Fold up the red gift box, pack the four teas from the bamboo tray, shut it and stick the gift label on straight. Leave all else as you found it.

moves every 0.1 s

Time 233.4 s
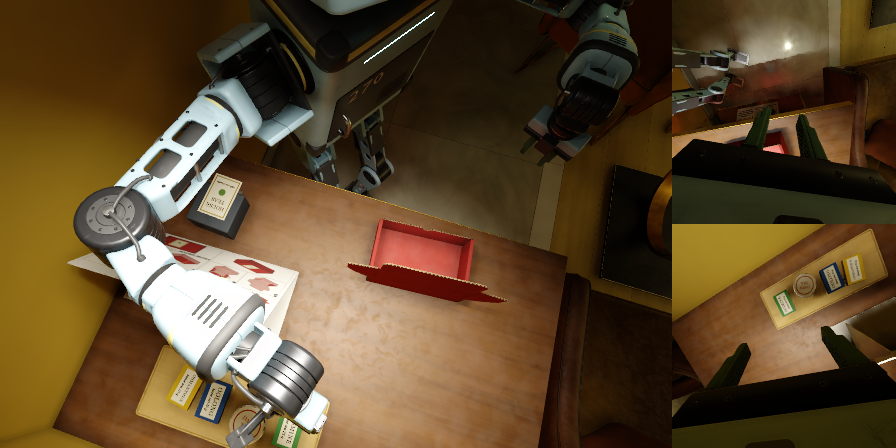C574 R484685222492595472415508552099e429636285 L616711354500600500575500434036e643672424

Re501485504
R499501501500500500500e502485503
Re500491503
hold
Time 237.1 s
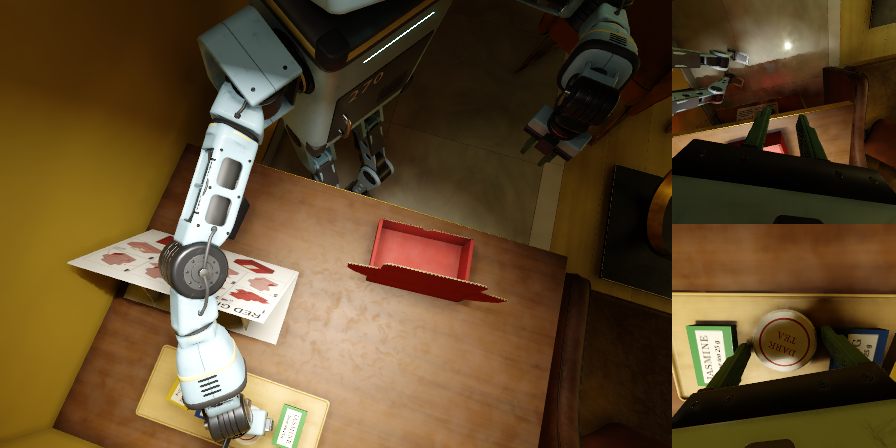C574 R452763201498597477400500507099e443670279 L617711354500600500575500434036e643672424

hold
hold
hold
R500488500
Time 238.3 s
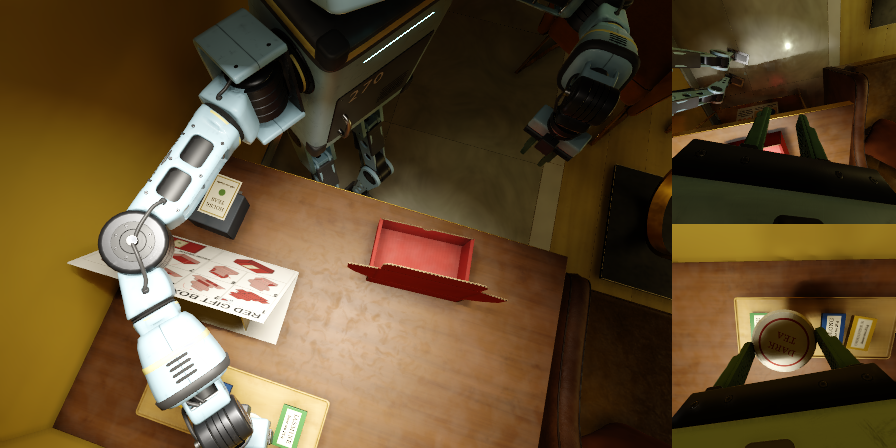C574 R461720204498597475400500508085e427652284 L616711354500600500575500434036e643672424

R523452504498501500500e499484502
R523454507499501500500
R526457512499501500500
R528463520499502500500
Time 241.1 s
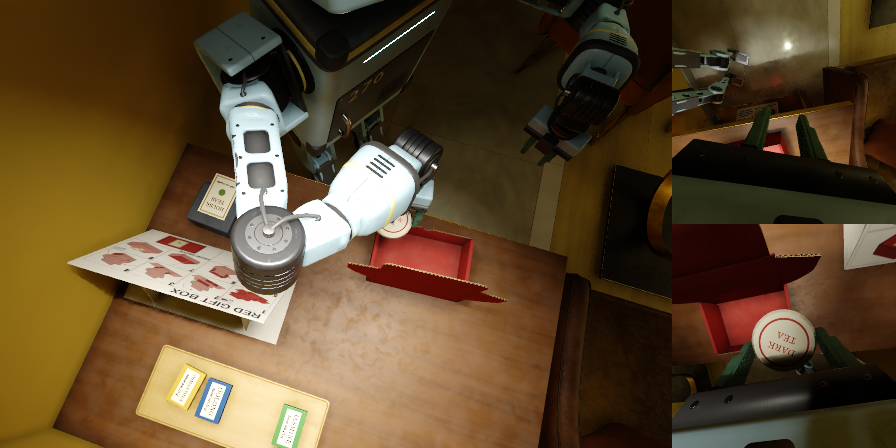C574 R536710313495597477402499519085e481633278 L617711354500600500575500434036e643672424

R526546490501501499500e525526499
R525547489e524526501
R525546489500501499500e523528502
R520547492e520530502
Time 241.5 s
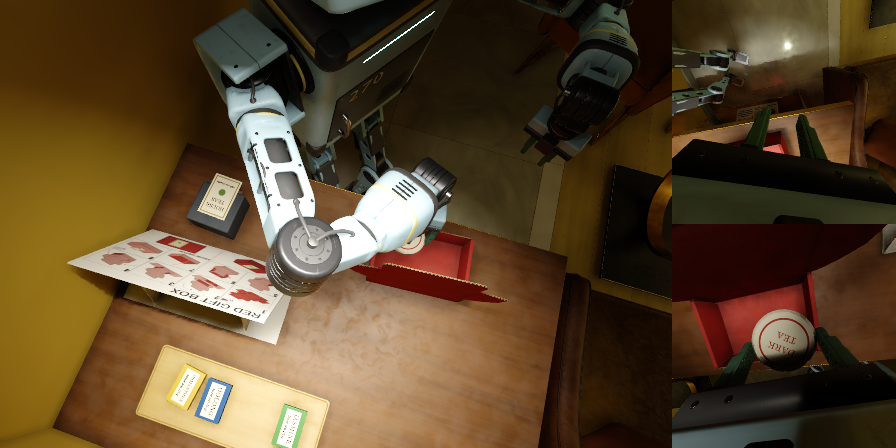C574 R546730308495597478402500521085e492644278 L616711354500600500575500434036e643672424

R510551498e516532503
R502541502e510526502
R500519502e504512501
hold
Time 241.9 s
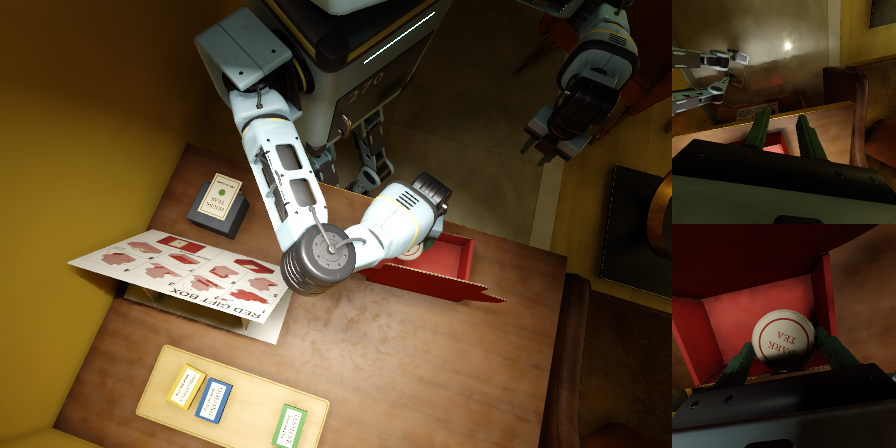C574 R548744308495597478402500521085e497654279 L616711354500600500575500434036e643672424

hold
hold
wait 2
R500501500
hold
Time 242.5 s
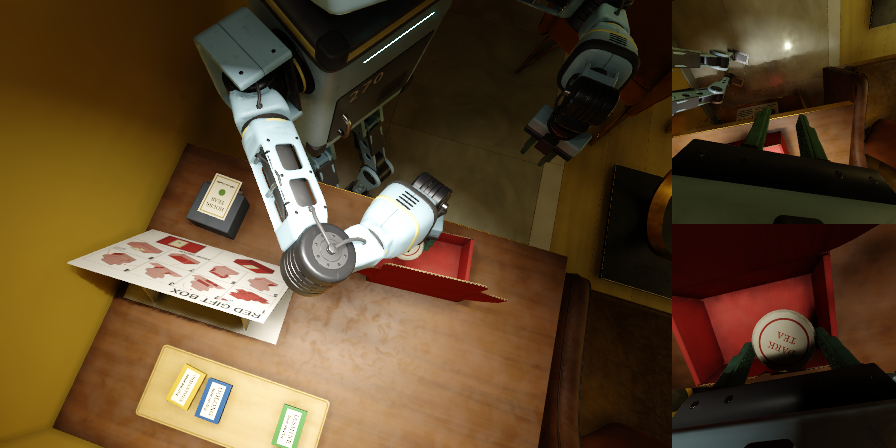C574 R548744308495597478402500521085e497654279 L616711354500600500575500434036e643672424

hold
hold
R500516500
R501532500
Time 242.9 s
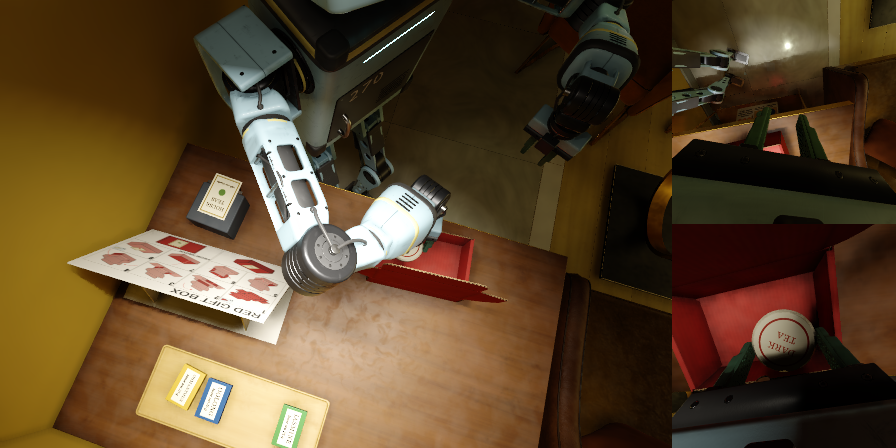C574 R548746308495597478402500521085e497656279 L616711354500600500575500434036e643672424

R501538500
R502535499
R501527500e498525504
R500516500e496519502
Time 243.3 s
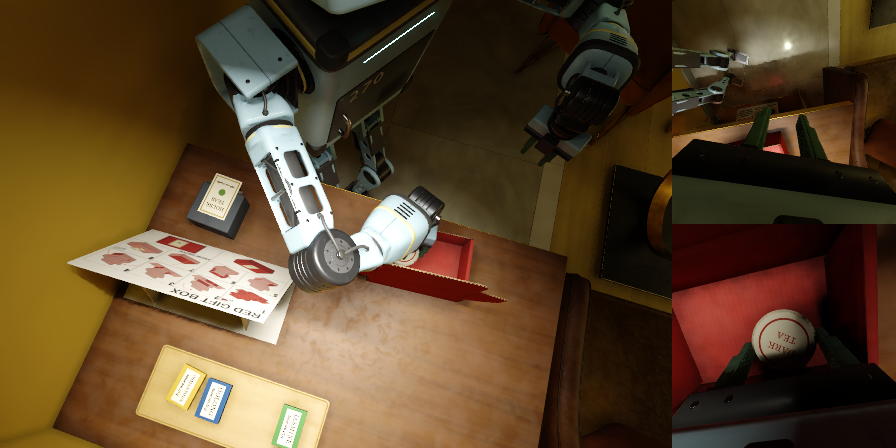C574 R549762308495597478402500521085e499668281 L617711354500600500575500434036e643672424

R500509500
R500505500500500500514
R500501500500500500510
hold
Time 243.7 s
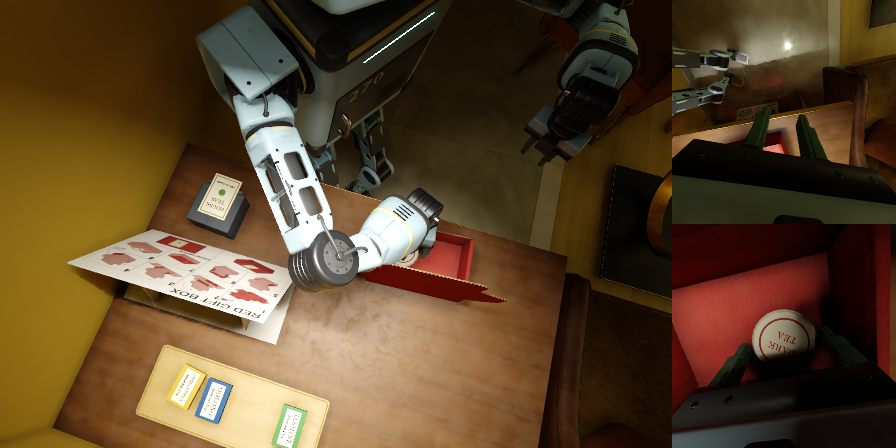C574 R549764308495597478402500521095e498671282 L617711354500600500575500434036e643672424

hold
R500496500
R500476500
R500455500500500500487e493471493
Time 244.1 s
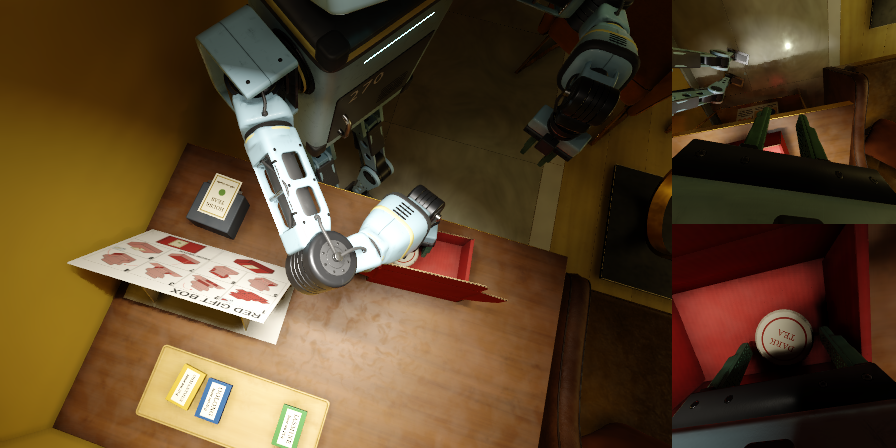C574 R549757308495597478402500521088e498668281 L617711354500600500575500434036e643672424

R501446499e492465493
R500446499e491466495
R496448500e488468495
R490449502501501500500e484469495
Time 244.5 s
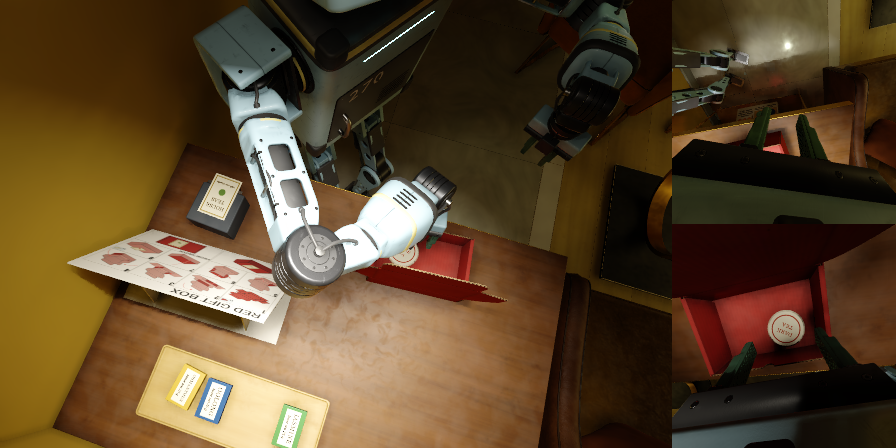C574 R547733308496597478402501521082e493653278 L617711354500600500575500434036e642672424

R482452506e480472496
R477453509e479472498
R475453512
R474455511500501501500
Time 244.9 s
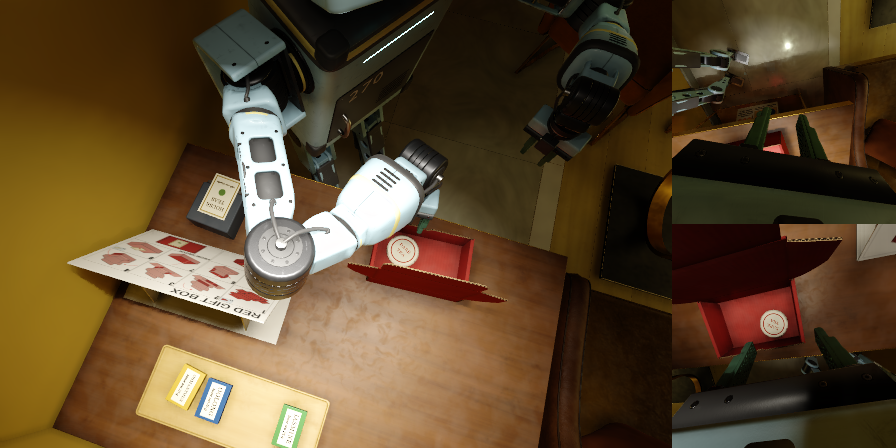C574 R537712312496598479402501521082e484641277 L616711354500600500575500434036e643672424

R471455505
R467460496
R463469483501501501500
R462478471
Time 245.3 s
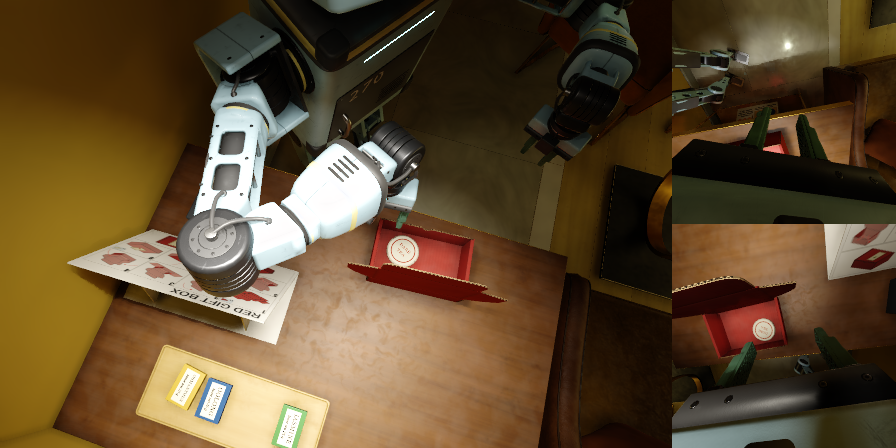C574 R522696308496598479403500522082e465633277 L617711354500600500575500434036e643672424

R462484464500501501500e436505508
R463487461e439507513
R465489459
R469492456499501500500
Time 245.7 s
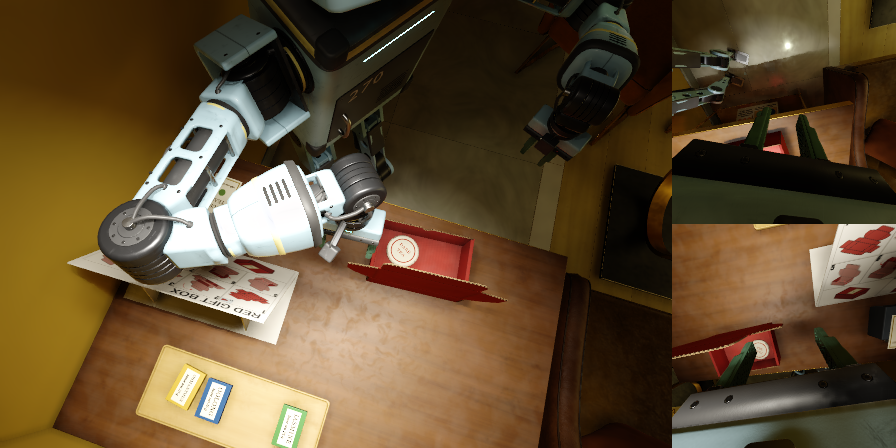C574 R508691293495598479403500523082e438637281 L616711354500600500575500434036e642672424

R475495452
R479498448498501501500
R482500447498501501500
R484500446497501500500
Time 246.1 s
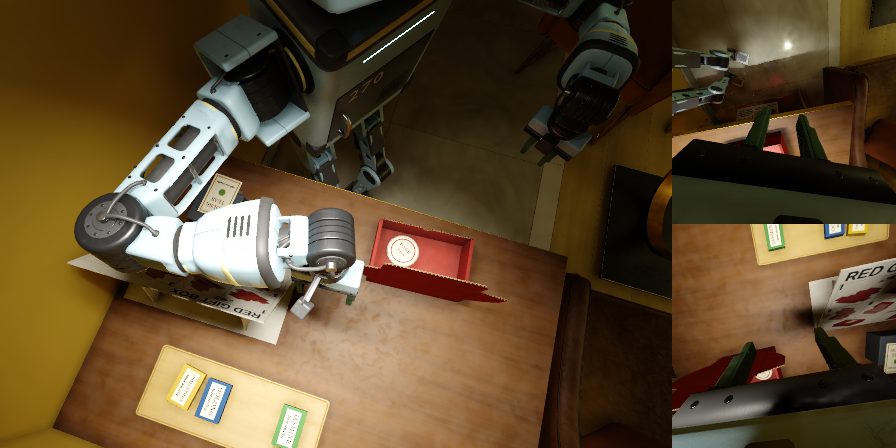C574 R499689270495597478403501524082e425643286 L616711354500600500575500434036e642672424

R484500447
R484500446497500500500
R484501446
R484501447498501500500e504496498
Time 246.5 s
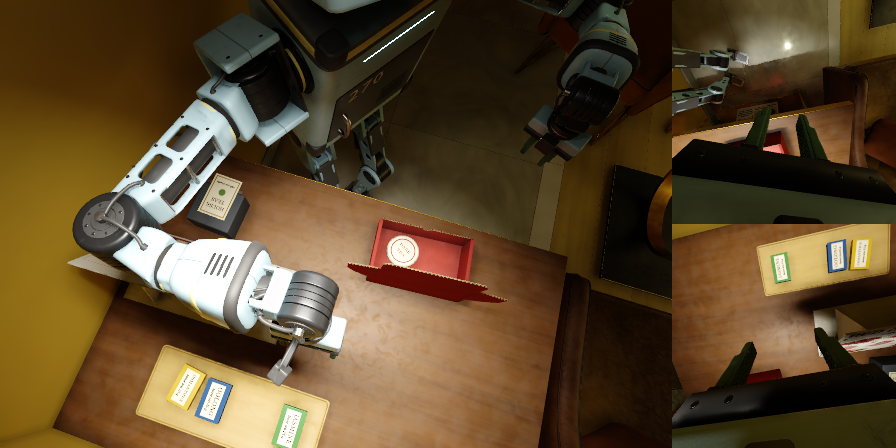C574 R491690244495597475403502525082e423646287 L616711354500600500575500434036e642672424

R485501447497501500500
R485502446
R485509447498500500500
R487515449498501500500
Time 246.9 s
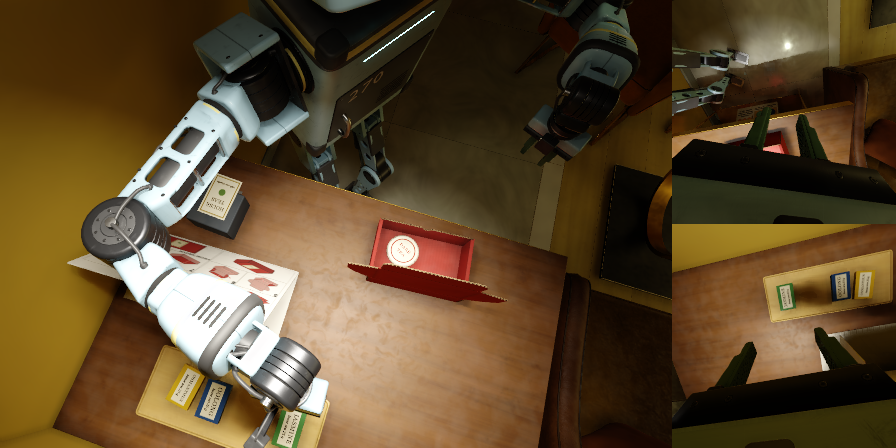C574 R484692221496596473403503525082e427644285 L616711354500600500575500434036e642672424

R488525454
R490534460499501500500
R492544471500501501500
R495551481502501501500e518510492
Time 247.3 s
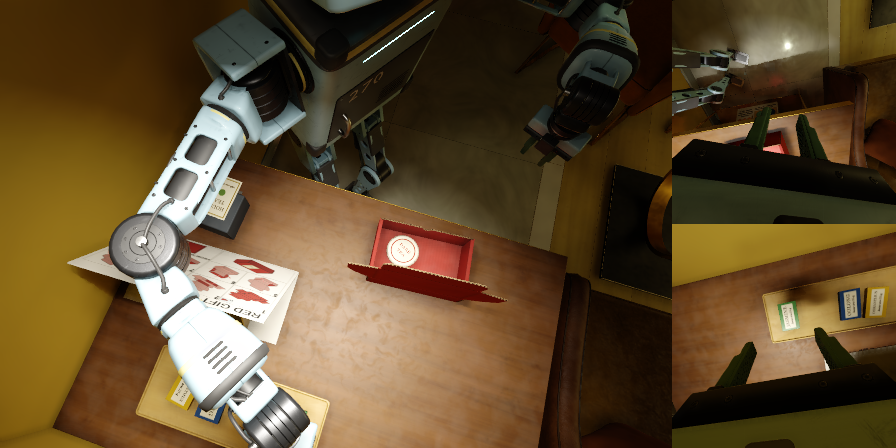C574 R480708206494596474404502527082e435648281 L616711354500600500575500434036e642672424

R497554488502500500500
R497555491502500500500
R497556493503501500500
R498556494502501500500
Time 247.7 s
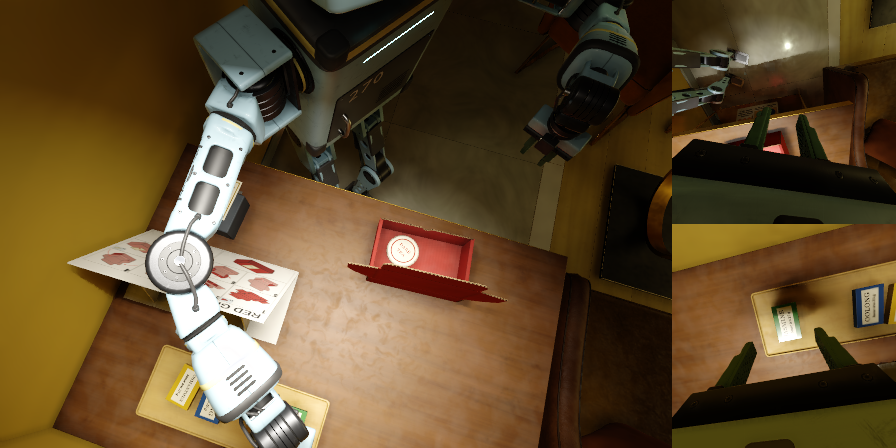C574 R479732202494598479404500528082e443655277 L616711354500600500575500434036e642672424

R499556496501500500500
R500552498e522524497
R500531499e514514498
R500510500
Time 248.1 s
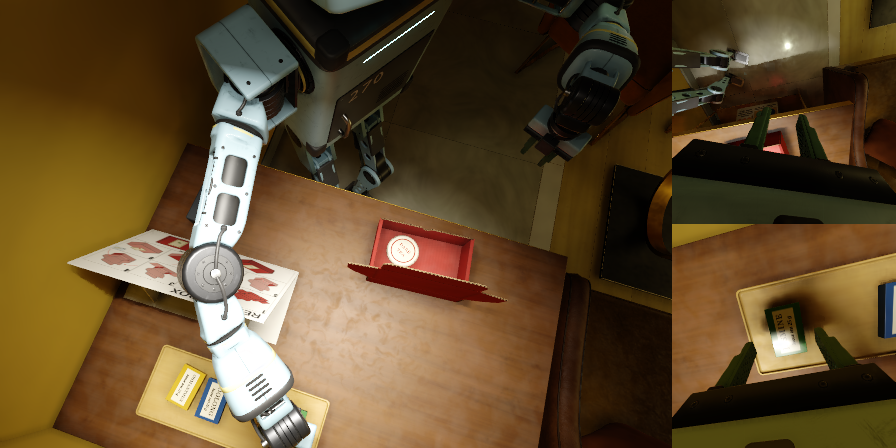C574 R478749201494598479404500528082e452665276 L617711353500600500575500434036e642672424

hold
hold
hold
Re502497498
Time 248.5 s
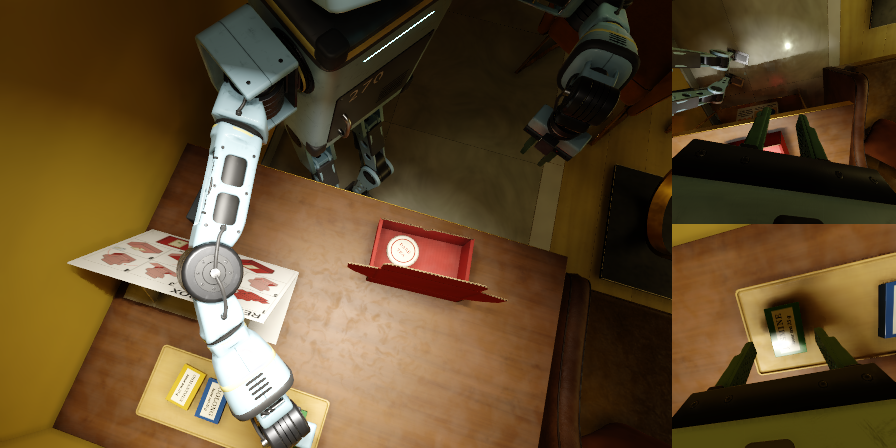C574 R478750201494598479404500528082e452665276 L616711354500600500575500434036e642672424

Re505493498
Re506492497
R500499499e506492498
Re507493498
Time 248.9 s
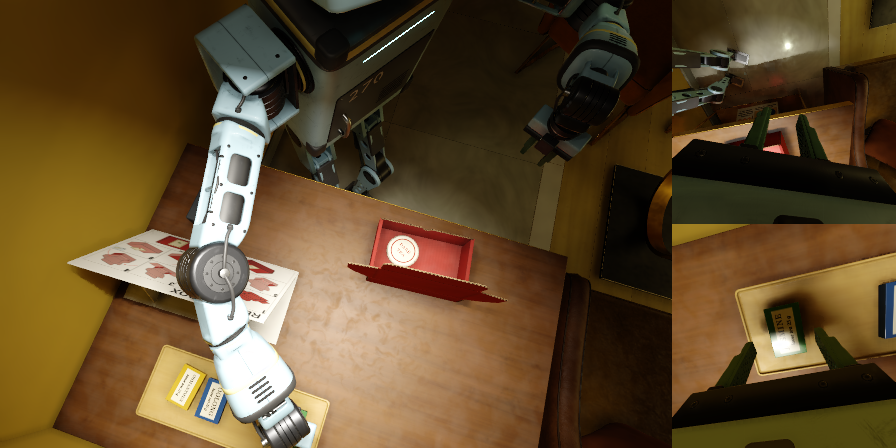C574 R478750201494598479404500528082e454662275 L616711354500600500575500434036e642672424

Re507492498
Re507492498
hold
R500499500e504495499
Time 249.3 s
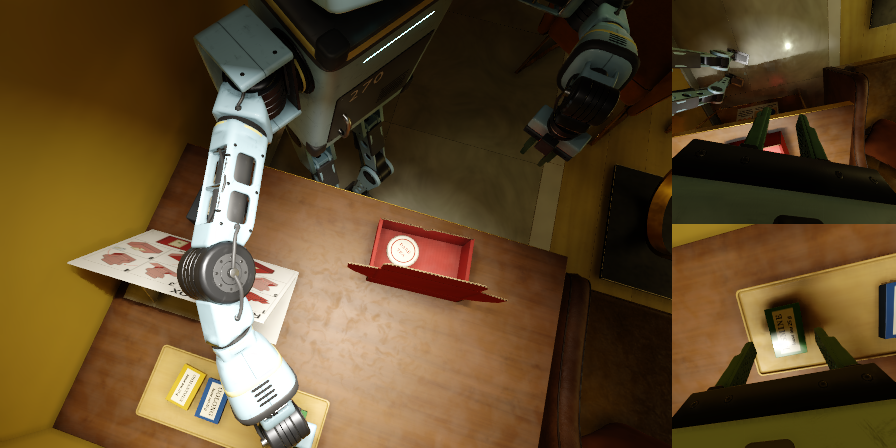C574 R478750201494598479404500528082e456659275 L616711354500600500575500434036e642672424

hold
hold
hold
R500518500500502500500e504518500
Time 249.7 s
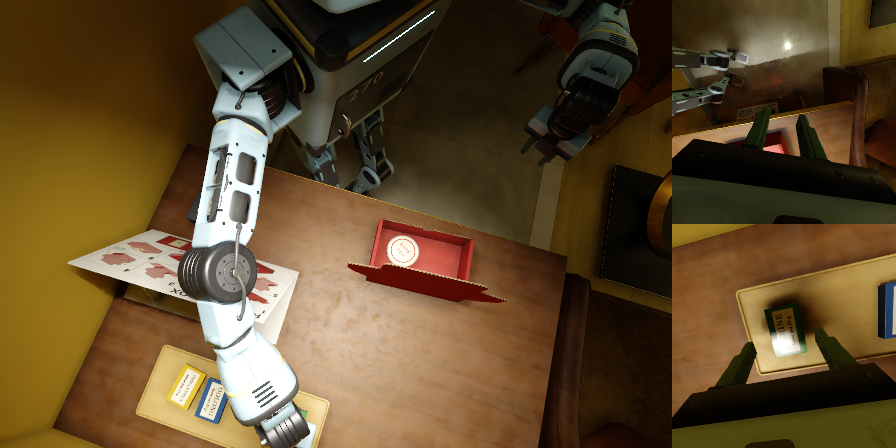C574 R478750201494598479404501528082e457658275 L616711354500600500575500434036e642672424

R499535500500503500500e509535502
R498535501e509534503
R499523500e507524503
R499512500500500500500e505514502
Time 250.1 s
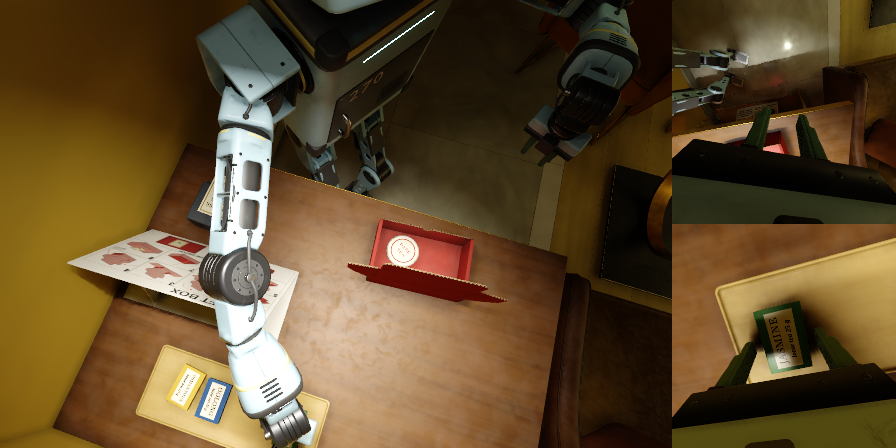C574 R478762201493598479405500531082e461671276 L617711353500600500575500434036e642672424

R500505500
R501501500
hold
R499500500500500500469
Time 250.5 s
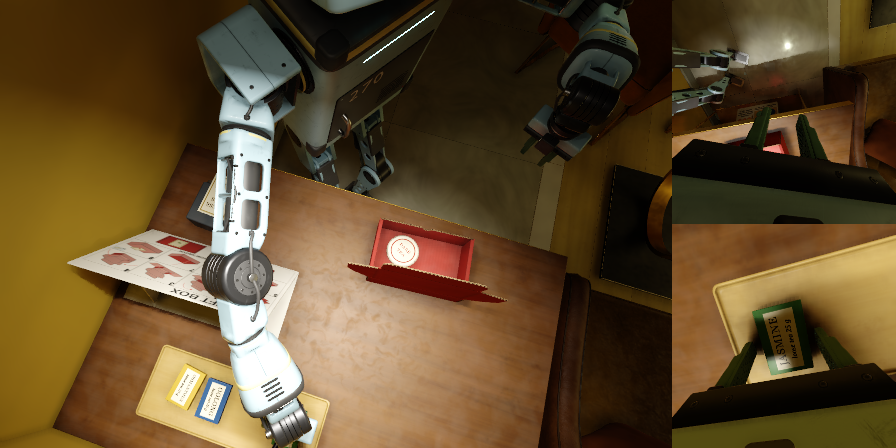C574 R478764201493598480405500531082e461672276 L616711354500600500575500434036e643672424

hold
hold
hold
hold
hold
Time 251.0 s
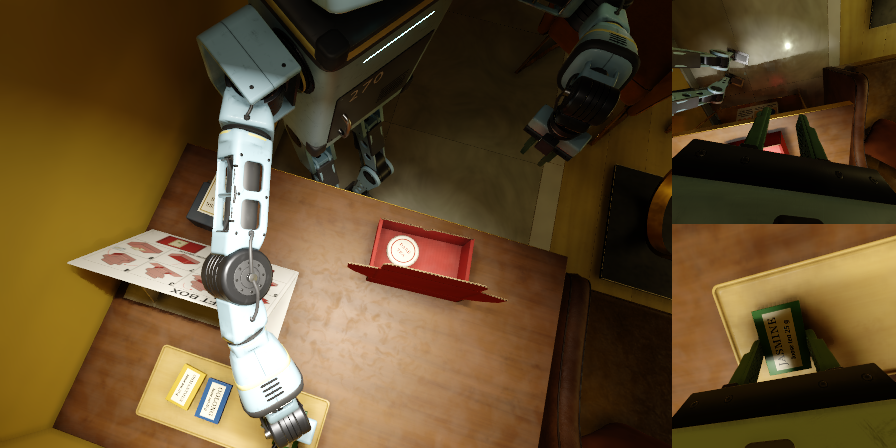C574 R478764201493598480405500531058e461672276 L617711354500600500575500434036e642672424

R500488500
R500466500
R500449500500500500490
R501444501
